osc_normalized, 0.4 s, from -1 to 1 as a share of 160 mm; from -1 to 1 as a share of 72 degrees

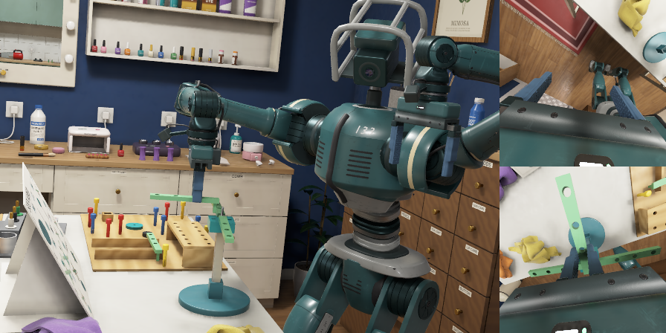R 470 -115 258, 0 1 -100, -53 -85 -1, 17. L 297 349 418, 0 0 -100, 0 -100 0, 110. Base. Camera 1362 1088 603, -65 -74 -17, -76 64 10

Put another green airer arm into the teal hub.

[-0.006, -0.003, -0.024, 0.000, 0.000, 0.008, 1.00, 0.000, 0.000, 0.000, 0.000, 0.000, 0.000, -1.00, 0.000, 0.000, 0.000]
